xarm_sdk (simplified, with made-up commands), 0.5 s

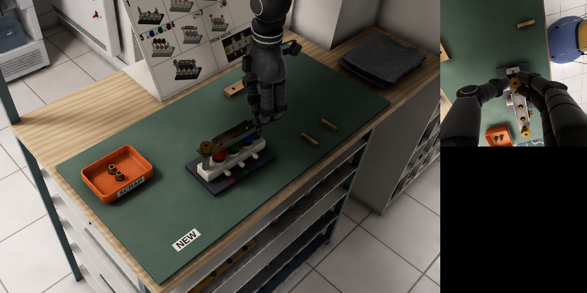R 708 -99 126, -5 1 -100, -92 40 5, 11, tips 0 -18 175, 15 15 177, -15 17 177. Base. Camera 297 534 785, 44 -54 -72, -75 -66 4
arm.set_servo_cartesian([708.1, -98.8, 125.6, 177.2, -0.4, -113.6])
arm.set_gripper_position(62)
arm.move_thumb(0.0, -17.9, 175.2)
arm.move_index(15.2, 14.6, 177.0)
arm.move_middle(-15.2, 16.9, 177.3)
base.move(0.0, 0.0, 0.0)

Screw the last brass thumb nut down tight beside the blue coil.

arm.set_servo_cartesian([707.8, -99.5, 125.5, 177.5, -0.1, -130.9])
arm.set_gripper_position(0)
arm.move_thumb(0.0, -2.6, 168.9)
arm.move_index(15.2, 3.4, 172.5)
arm.move_middle(-15.2, 2.1, 171.9)
